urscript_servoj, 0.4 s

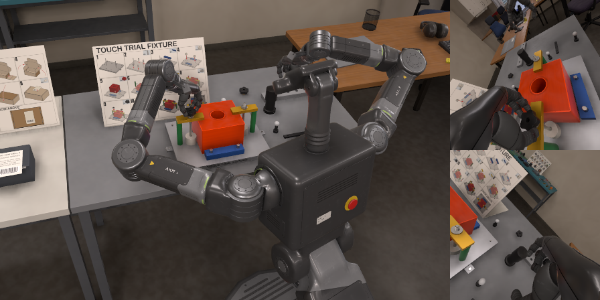R joints 139 64 -102 121 86 -81 58, 458 -250 211, 0 0 -100, 100 0 0, 44, tips 16 7 117, 15 88 119, 6 43 79, -9 40 66, -22 39 59. L joints 98 38 -66 86 105 -80 -27, 541 113 166, 1 0 -100, -23 97 -1, 30, tips 21 -24 124, 25 -71 126, 5 -68 125, -10 -43 56, -22 -42 51. Torso joints 186. Base. Camera -541 700 1084, 61 -42 -67, -54 -84 4
servoj([2.4213, 1.1083, -1.7770, 2.1184, 1.5016, -1.4189, 1.0184]) # right
rq_move(139) # right
set_thumb([0.016, 0.007, 0.117]) # right
set_index([0.015, 0.088, 0.119]) # right
set_middle([0.006, 0.043, 0.079]) # right
set_ring([-0.009, 0.040, 0.066]) # right
set_little([-0.022, 0.039, 0.059]) # right
servoj([1.7145, 0.6637, -1.1520, 1.5037, 1.8265, -1.3932, -0.4785]) # left
rq_move(174) # left
set_thumb([0.021, -0.024, 0.124]) # left
set_index([0.025, -0.071, 0.126]) # left
set_middle([0.005, -0.068, 0.125]) # left
set_ring([-0.010, -0.043, 0.056]) # left
set_little([-0.022, -0.042, 0.051]) # left
set_torso([0.186])
set_base([0.000, 0.000, 0.0000])

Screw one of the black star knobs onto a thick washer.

rq_move(0) # right
set_thumb([0.016, -0.011, 0.123]) # right
set_index([0.024, 0.105, 0.125]) # right
set_middle([0.006, 0.102, 0.125]) # right
set_ring([-0.010, 0.040, 0.066]) # right
set_little([-0.021, 0.039, 0.058]) # right
servoj([1.7138, 0.6592, -1.1504, 1.4950, 1.8343, -1.4009, -0.4954]) # left
rq_move(215) # left
set_thumb([0.007, -0.056, 0.111]) # left
set_index([0.022, -0.051, 0.120]) # left
set_middle([0.005, -0.053, 0.118]) # left
set_ring([-0.011, -0.043, 0.056]) # left
set_little([-0.022, -0.042, 0.050]) # left
set_base([0.000, 0.000, -0.0003])
